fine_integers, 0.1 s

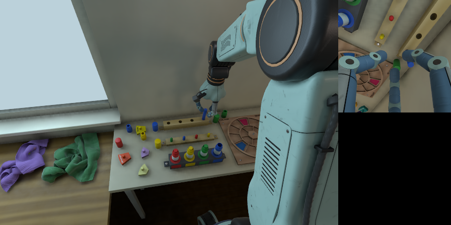R 382 -190 158, -1 1 -100, 94 -33 -1, 29, tips 0 -22 146, 20 11 147, -19 11 147. Base. Camera 44 173 661, 59 -32 -74, -47 -88 0
38189,-18983,15796,-25519,-18075,8,2897,0,-2241,14630,1963,1110,14673,-1948,1126,14669,0,0,0

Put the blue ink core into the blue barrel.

41706,-21548,14896,-25593,-18125,2,2966,0,-2194,14623,1979,1109,14668,-1985,1154,14666,-12,10,-1
